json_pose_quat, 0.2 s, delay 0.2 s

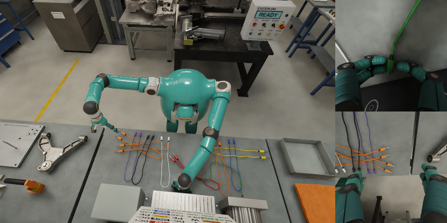R 343 -503 1083, -1 0 -100, 0 -100 0, 126, tips 0 -75 146, 12 74 147, -12 74 147. L 599 -1 819, 1 -1 -100, 37 93 -1, 21, tips 0 20 129, 12 -18 130, -12 -18 130. Base. Camera 825 -68 1972, -60 -5 -80, -8 100 0
{"right": {"position": [0.343, -0.503, 1.083], "rotation": [0.002, 1.000, 0.000, -0.005], "gripper": 0.126, "thumb": [0.000, -0.075, 0.146], "index": [0.012, 0.074, 0.147], "middle": [-0.012, 0.074, 0.147]}, "left": {"position": [0.599, -0.001, 0.819], "rotation": [0.007, 0.189, 0.982, -0.006], "gripper": 0.021, "thumb": [0.000, 0.020, 0.129], "index": [0.012, -0.018, 0.130], "middle": [-0.012, -0.018, 0.130]}, "base": [0.000, 0.000, 0.000]}

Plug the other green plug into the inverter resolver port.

{"left": {"rotation": [0.008, 0.188, 0.982, -0.006], "gripper": 0.016, "thumb": [0.000, 0.016, 0.129], "index": [0.012, -0.014, 0.130], "middle": [-0.012, -0.014, 0.130]}}
